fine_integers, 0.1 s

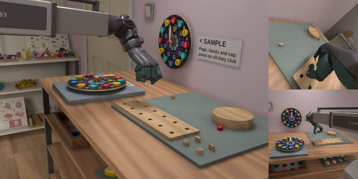R 734 31 92, -1 -1 -100, 25 -97 1, 9, tips 18 28 104, 18 67 105, 6 36 87, -9 31 79, -18 32 70. Base. Camera 137 -738 350, 55 79 -27, 82 -57 2
73363,3054,9151,31067,3937,-168,899,1770,2763,10416,1789,6706,10530,642,3617,8651,-885,3148,7860,-1808,3244,7006,0,0,0

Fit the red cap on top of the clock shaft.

74544,-3262,8656,31008,3915,-115,926,1761,2743,10422,1795,6680,10540,639,3619,8661,-869,3140,7833,-1785,3272,7076,15,-5,1
